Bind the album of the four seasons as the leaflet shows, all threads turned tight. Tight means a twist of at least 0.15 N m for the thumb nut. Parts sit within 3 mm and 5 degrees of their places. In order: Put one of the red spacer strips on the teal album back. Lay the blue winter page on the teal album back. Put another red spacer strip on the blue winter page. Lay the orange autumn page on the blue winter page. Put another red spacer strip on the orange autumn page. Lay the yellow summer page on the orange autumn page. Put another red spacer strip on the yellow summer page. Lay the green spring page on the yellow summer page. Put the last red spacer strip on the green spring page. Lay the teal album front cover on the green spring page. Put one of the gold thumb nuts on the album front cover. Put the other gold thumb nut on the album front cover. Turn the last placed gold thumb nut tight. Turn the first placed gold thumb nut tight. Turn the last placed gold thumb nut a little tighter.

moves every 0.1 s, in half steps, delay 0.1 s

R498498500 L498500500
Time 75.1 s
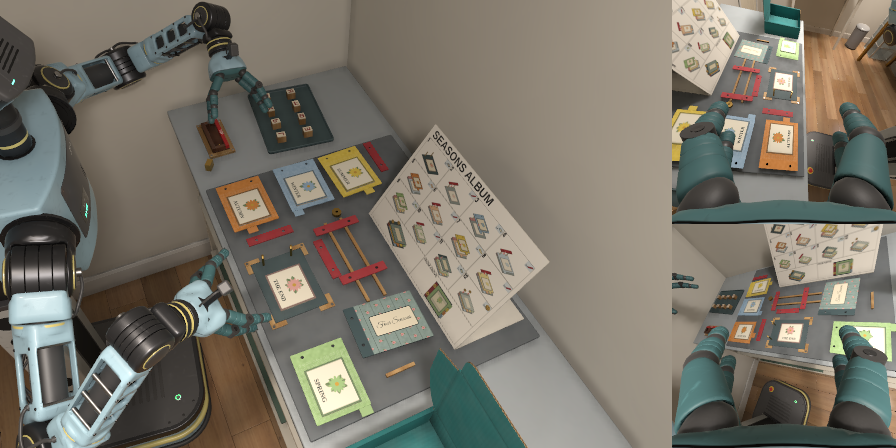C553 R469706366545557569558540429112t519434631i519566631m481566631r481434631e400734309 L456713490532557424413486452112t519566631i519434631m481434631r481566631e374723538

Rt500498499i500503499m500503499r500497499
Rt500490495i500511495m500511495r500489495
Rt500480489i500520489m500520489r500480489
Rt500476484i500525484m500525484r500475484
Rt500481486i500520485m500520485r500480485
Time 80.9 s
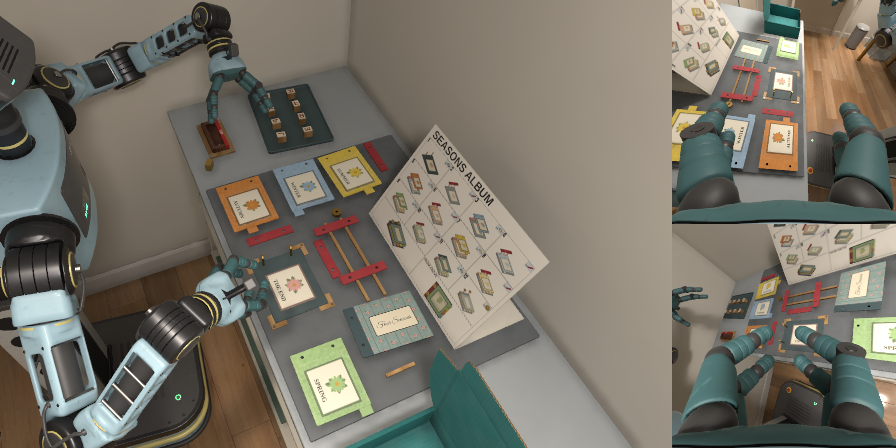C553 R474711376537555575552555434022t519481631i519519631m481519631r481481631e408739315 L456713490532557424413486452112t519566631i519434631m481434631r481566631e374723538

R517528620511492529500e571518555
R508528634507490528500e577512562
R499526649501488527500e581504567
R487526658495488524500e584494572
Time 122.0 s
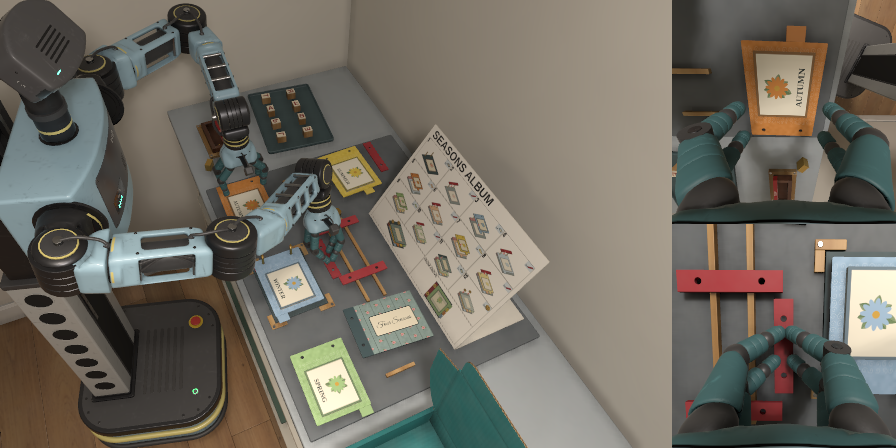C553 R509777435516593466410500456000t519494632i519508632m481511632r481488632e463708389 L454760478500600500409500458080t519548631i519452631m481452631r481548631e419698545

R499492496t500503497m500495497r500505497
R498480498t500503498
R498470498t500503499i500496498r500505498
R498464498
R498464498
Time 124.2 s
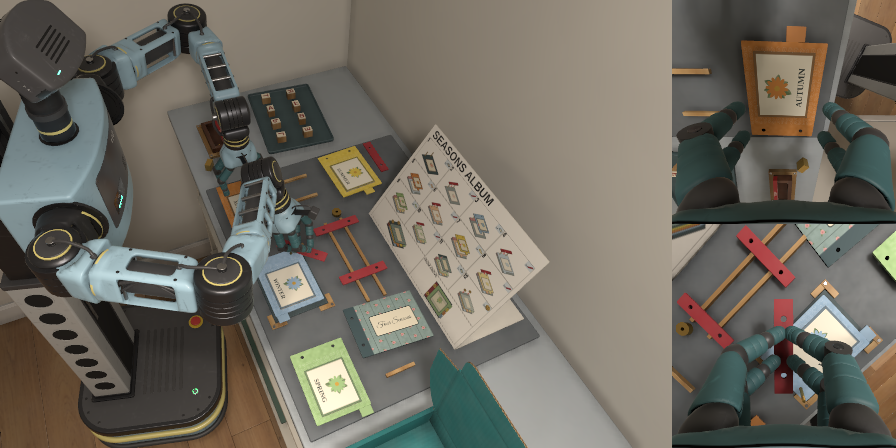C553 R492759429537592491474501404000t519495631i519508631m481511631r481488631e465695360 L454760478500600500409500458080t519548631i519452631m481452631r481548631e419698545

R438502473500410500500
R444504475500418500500
R451508478502428500500
R467520483502450502500
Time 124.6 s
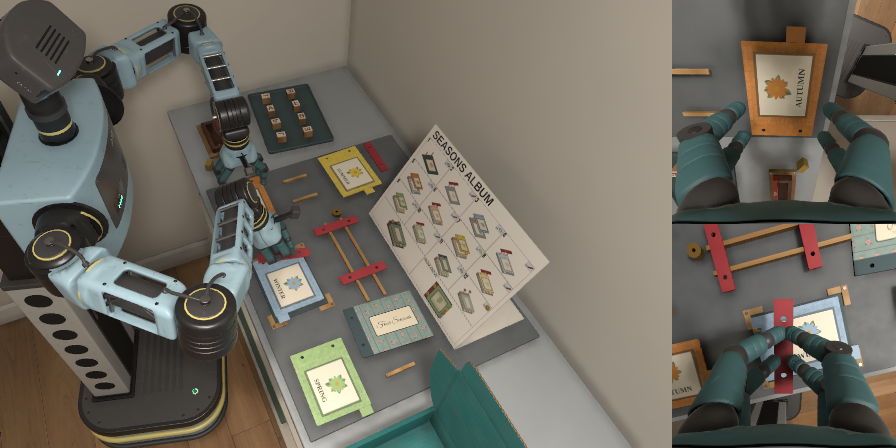C553 R482759425537592511525501403000t519495631i519508631m481511631r481488631e461694345 L454760478500600500409500458080t519548631i519452631m481452631r481548631e419698545

R480528490500470502500
R491524496
hold
hold
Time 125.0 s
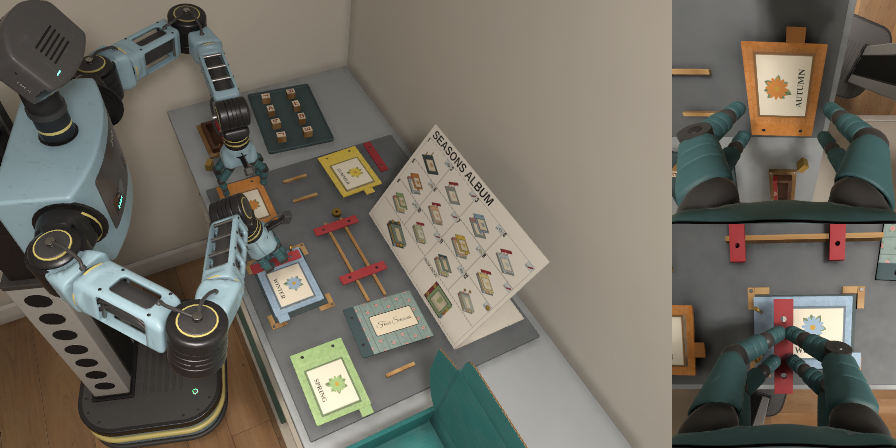C553 R479764423534593517542502409000t519495631i519508631m481511631r481488631e458696339 L454760478500600500409500458080t519548631i519452631m481452631r481548631e419698545

R498500500i500497498
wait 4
R498500502
hold
hold
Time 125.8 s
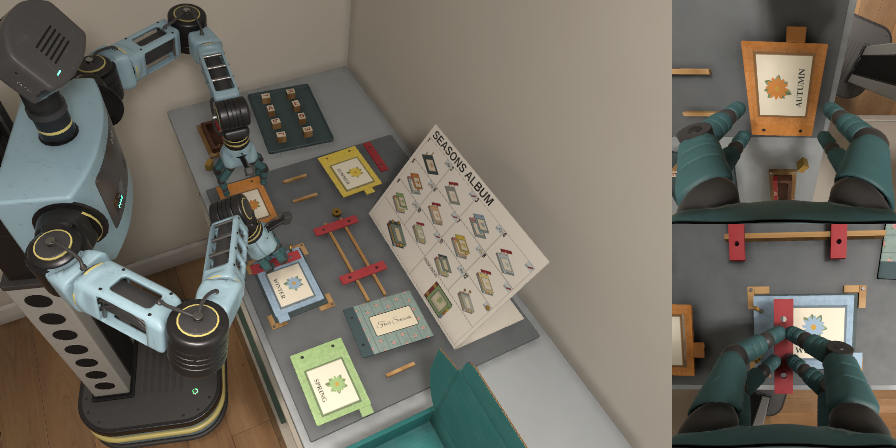C553 R479764423533593517542502409000t519495631i519508630m481511631r481488631e458696339 L454760478500600500409500458080t519548631i519452631m481452631r481548631e419698545

hold
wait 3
R499500516
R497502534
R495502546e524498545
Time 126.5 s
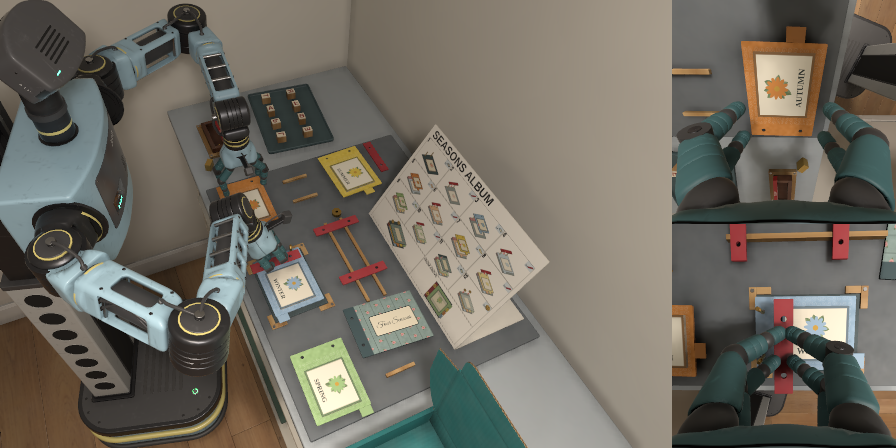C553 R479764425533593517542502409000t519495631i519508630m481511631r481488631e458696340 L454760478500600500409500458080t519548631i519452631m481452631r481548631e419698545

R495502546502500498500
R495500534
R495500524
R498500512
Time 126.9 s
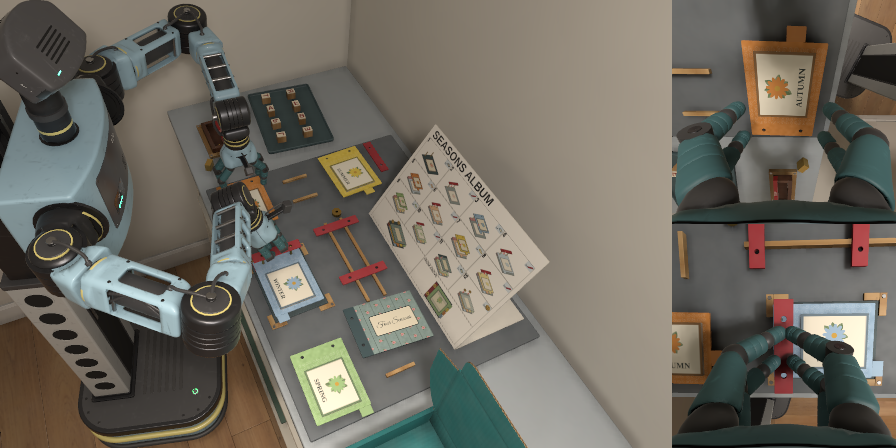C553 R478765432534592518542502409000t519495631i519508630m481511631r481488631e462697347 L454760478500600500409500458080t519548631i519452631m481452631r481548631e419698545

hold
R498502500
R498502500
R498504500
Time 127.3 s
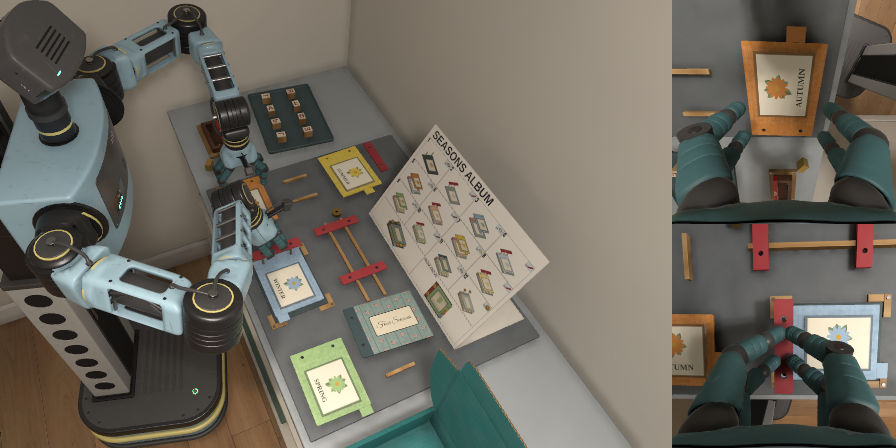C553 R478765433534592518542502409000t519495631i519508630m481511631r481488631e462697349 L454760478500600500409500458080t519548631i519452631m481452631r481548631e419698545

R498506500
R498508498
R498508498i500496499
R498510498
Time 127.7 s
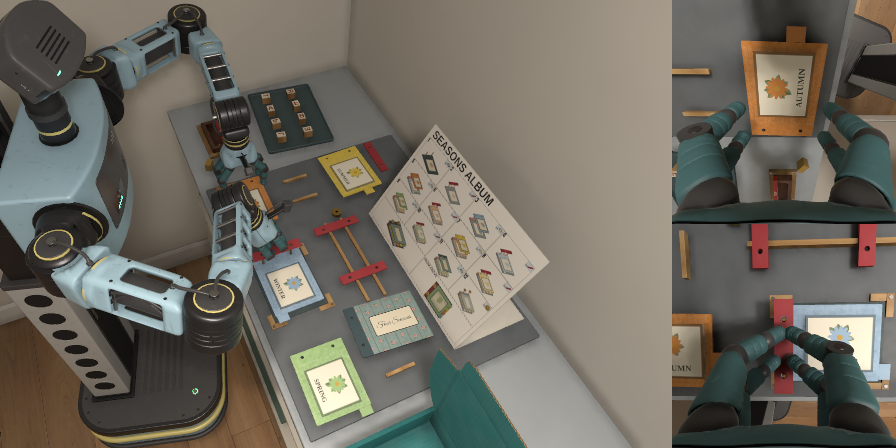C553 R479766433534592518542502409000t519495631i519508630m481511631r481488631e462697349 L454760478500600500409500458080t519548631i519452631m481452631r481548631e419698545

R498510500
R498514500
R498514500
R498518500
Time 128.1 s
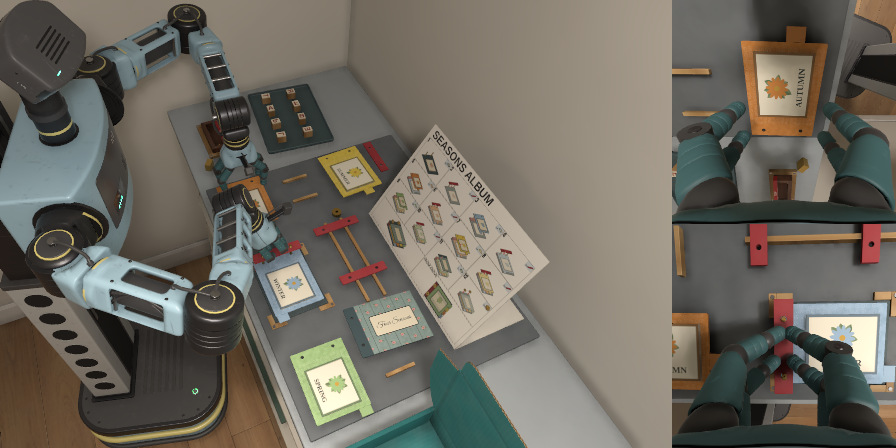C553 R478768433534592518542502409000t519495631i519508630m481511631r481488631e462698349 L454760478500600500409500458080t519548631i519452631m481452631r481548631e419698545

R498518500
R498520498
R498520498
R498518498
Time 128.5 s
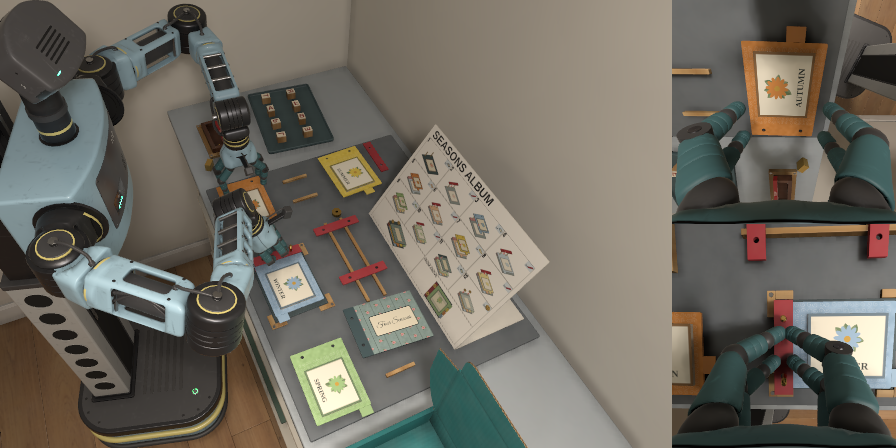C553 R479772433534592518542502409000t519495631i519508630m481511631r481488631e462700350 L454760478500600500409500458080t519548631i519452631m481452631r481548631e419698545

R498512500
hold
hold
hold
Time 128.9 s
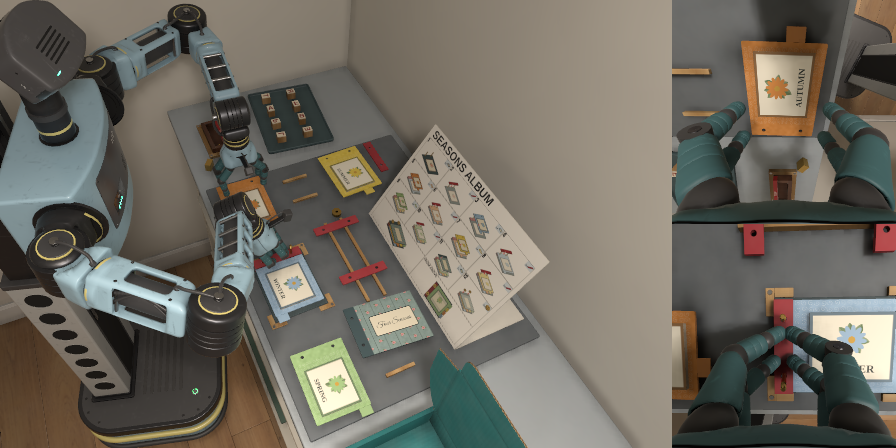C553 R479774433534592518542502409000t519495631i519508630m481511631r481488631e462702350 L454760478500600500409500458080t519548631i519452631m481452631r481548631e419698545

R498500500 L498518500500502500500t500499500
Rt500498500i500500499m500498499r500502499 L500538500t500495500i500506500m500506500r500494500
Rt500490501i500507501m500504500r500497500 L500560500500504500500t500499500i500500499m500500499r500499500
R498494498t500486500i500512500m500508500r500493500 L500570498i500501500m500500499
R498472498t500488500m500509500r500492500 L498566498i500498500m500498500e510518490
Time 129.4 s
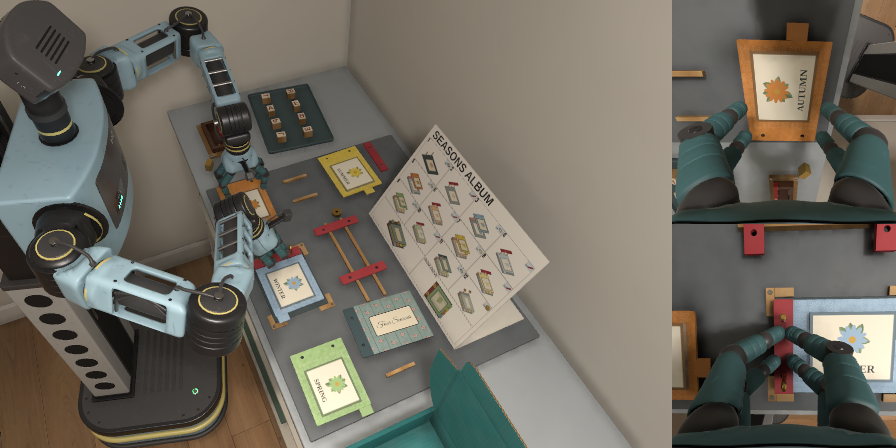C553 R479774433534592518542502409001t519492631i519509630m481511631r481488631e462702350 L455766478500600500409500459074t519545631i519455631m481455631r481545631e419700545

R501448494t500493500i500507500 L498552500i500499500e505514495
R516428473500504498500m500503500r500497500 L498528500
R534426443501512496500 L498512500
R554436411502518492500
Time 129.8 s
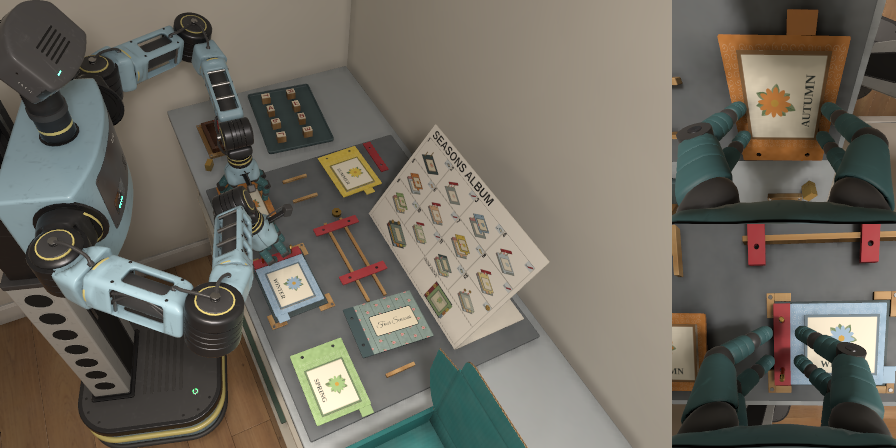C553 R479767432534592518542502409023t519480631i519519631m481519631r481481631e462698348 L455776478500600500409500459077t519547631i519453631m481453631r481547631e420703544

R567454387502524490500
R576468376502526488500e441484407
R578478373502526488500
R578484373501526486500
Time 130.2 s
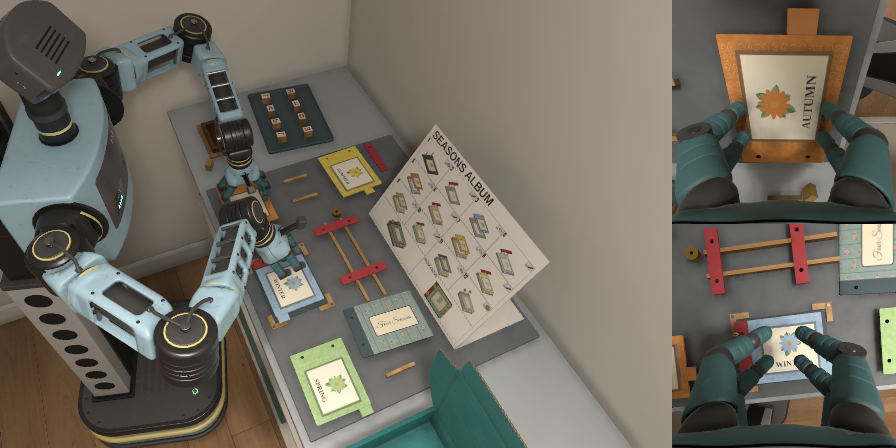C553 R490758414541590515530502405023t519480631i519519631m481519631r481481631e454694332 L455776478500600500409500459078t519547631i519453631m481453631r481547631e420703544

R579490371500528488500
R579496371498528487500
R578502373498528487500
R572508382498524487500
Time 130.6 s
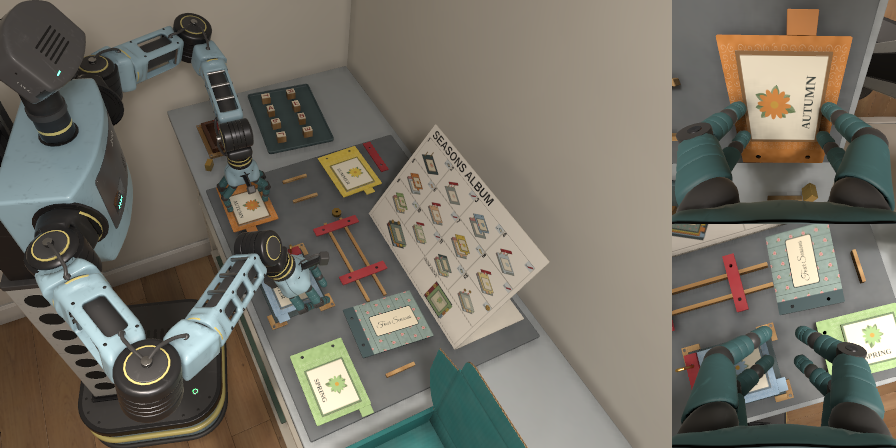C553 R505755392549587509515502401023t519480631i519519631m481519631r481481631e443694320 L455776478500600500409500459078t519547631i519453631m481453631r481547631e420703544

R564510392498522487500
R552510414498518489500
R537510436497514493500
R521506465499508496500
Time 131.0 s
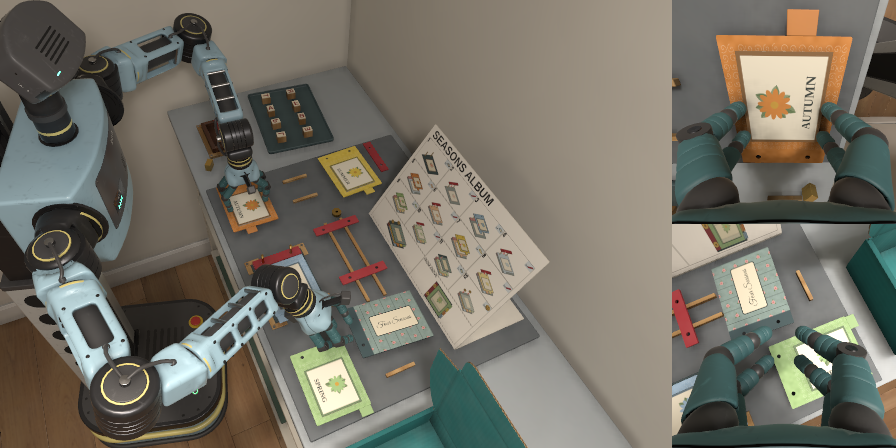C553 R517757372556583501501501400023t519480631i519519631m481519631r481481631e436696315 L455776477500600500409500459078t519547631i519453631m481453631r481547631e420703544

R509502485
hold
hold
hold
hold
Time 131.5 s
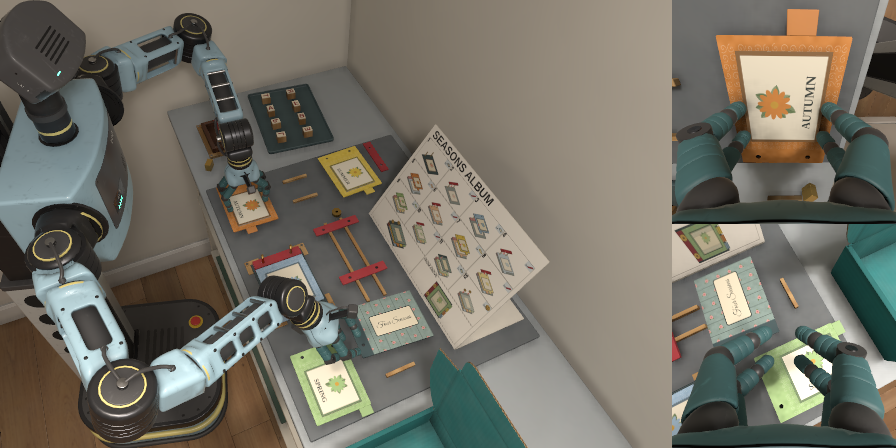C553 R520758367557582499498500400023t519480631i519519631m481519631r481481631e436697315 L455776478500600500409500459078t519547631i519453631m481453631r481547631e420703544

hold
R498498502 L498500502
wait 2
R498498502 L498500502t500488500i500512500m500512500r500489500
Re506494501
Lt500488500i500512500m500512500r500489500
Lt500497500i500505500m500504500r500496500
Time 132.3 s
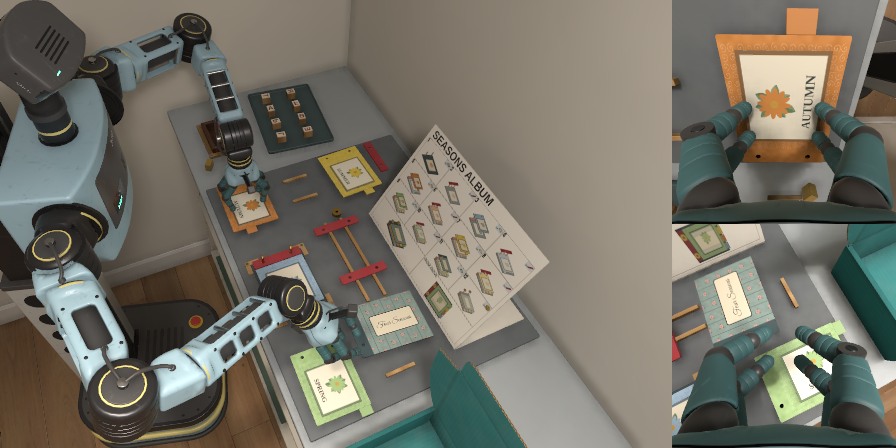C553 R520758368557582499498500400023t519480631i519519631m481519631r481481631e436697315 L455776478500600500409500459065t519540631i519459631m481459631r481540631e420703544

Lt500490499i500516499m500515499r500486499
Lt500483498i500526496m500526496r500476496
L498498502t500481497i500529495m500529495r500473495
L498494502
L498484502
L498474500
L498468500
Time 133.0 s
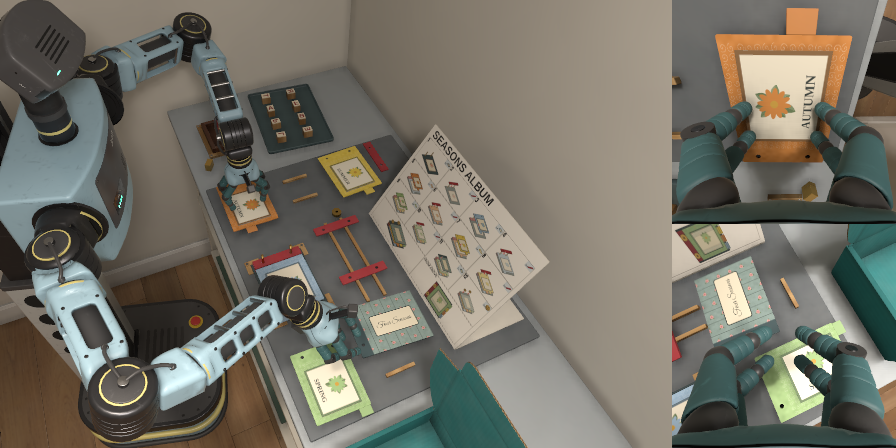C553 R520758368557582499498500400023t519480631i519519631m481519631r481481631e436696315 L455775478500600500409500459064t519539631i519459631m481459631r481539631e420703544

L500464500
L500468502
hold
hold
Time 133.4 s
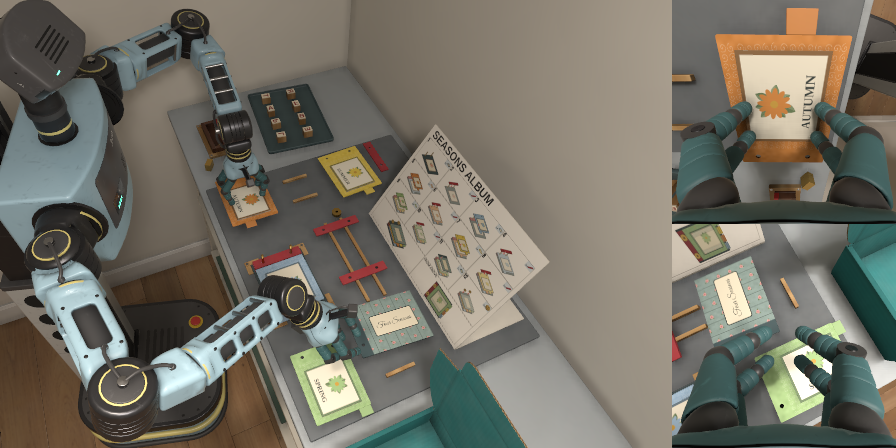C553 R520758368557582499498500400023t519480631i519519631m481519631r481481631e436696315 L455769478500600500409500459064t519539631i519459631m481459631r481539631e420701545

L498498500
hold
hold
L517484465
L535470427
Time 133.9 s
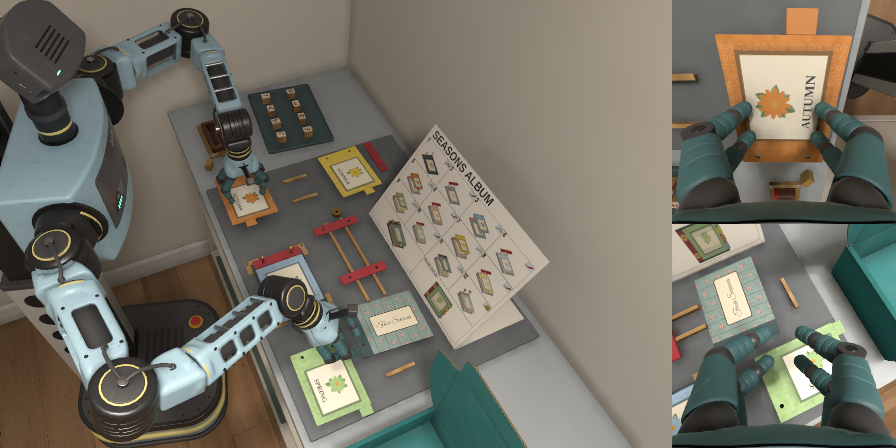C553 R520758368557582499498500400023t519480631i519519631m481519631r481481631e436696315 L455769478500600500409500459064t519539631i519459631m481459631r481539631e420700545

L554462390
L562464374
L563470366
L563476366
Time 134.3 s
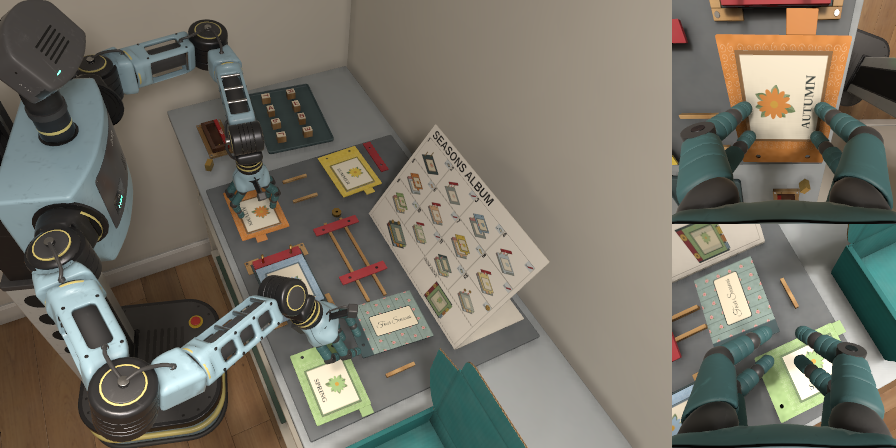C553 R520758368557582499498500400023t519480631i519519631m481519631r481481631e436696315 L465763459500600500409500459064t519539631i519459631m481459631r481539631e433700532

L563484366
L565490366498498498500
L566496364
L565502366
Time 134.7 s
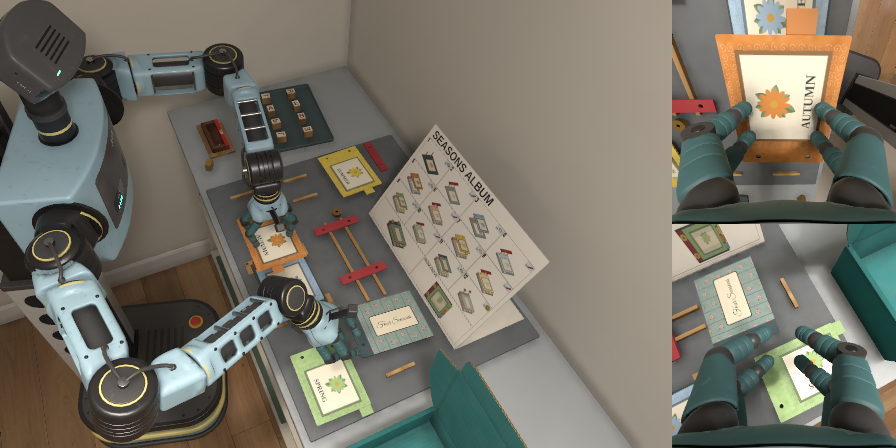C553 R520758368557582499498500400023t519480631i519519631m481519631r481481631e436696315 L476760436499600501409499459064t519539631i519459631m481459631r481539631e446700509

L559508377
L549514396
L534524429
L520532461
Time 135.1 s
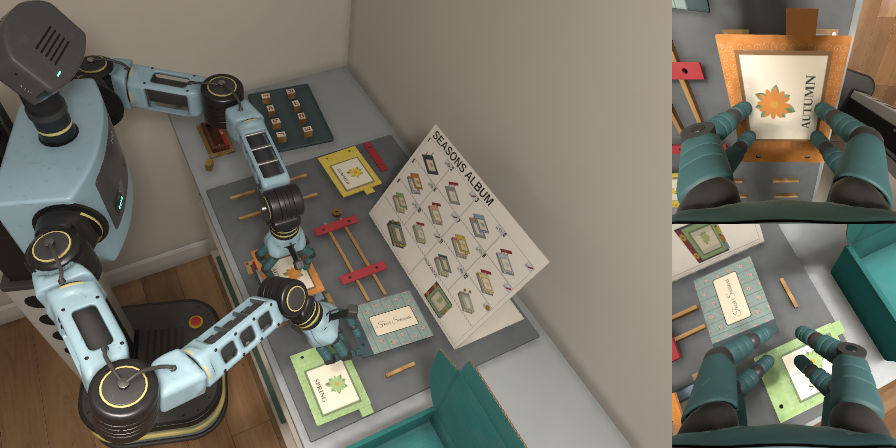C553 R520758367557582499498500400023t519480631i519519631m481519631r481481631e436696315 L486762414499600501409499458064t519539631i519459631m481459631r481539631e448701483

L509526487
R497498504
hold
hold
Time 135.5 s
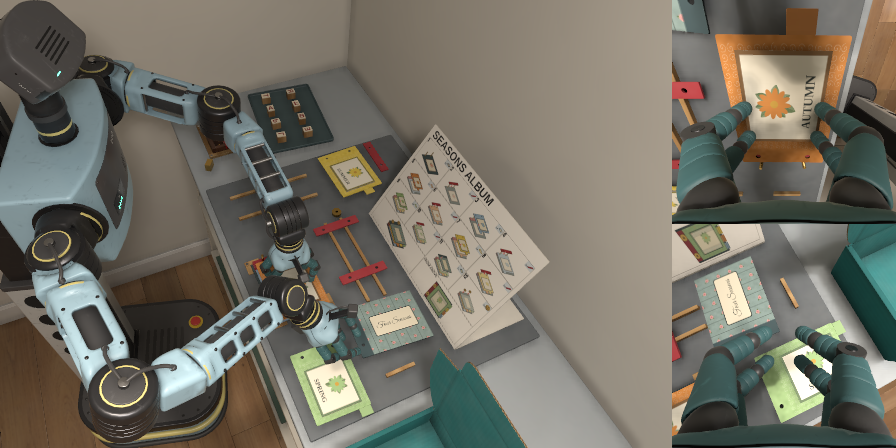C553 R520758368557582499498500400023t519480631i519519631m481519631r481481631e436696315 L488766411500600500409500459064t519539631i519459631m481459631r481539631e447703475

hold
hold
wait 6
L491498516
L484498529
